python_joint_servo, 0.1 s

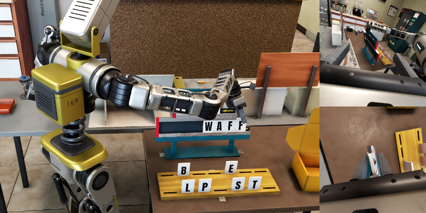R joints 73 44 -74 69 -128 89 61, 576 -405 974, 17 -40 -90, -64 -74 21, 29. L joints -2 32 53 137 -53 88 -21, 269 241 1222, 38 -92 -7, -92 -39 8, 110. Torso joints 475. Base. Camera -680 -1042 1804, 64 58 -50, 68 -73 4
right.servo_j([1.278, 0.774, -1.291, 1.203, -2.237, 1.562, 1.071])
right.gripper.move(0.029)
left.servo_j([-0.035, 0.563, 0.925, 2.387, -0.918, 1.530, -0.373])
left.gripper.move(0.110)
torso.move(0.475)
base.move(0.000, 0.000, 0.000)

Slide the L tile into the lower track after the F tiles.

right.servo_j([1.284, 0.773, -1.290, 1.202, -2.235, 1.567, 1.068])
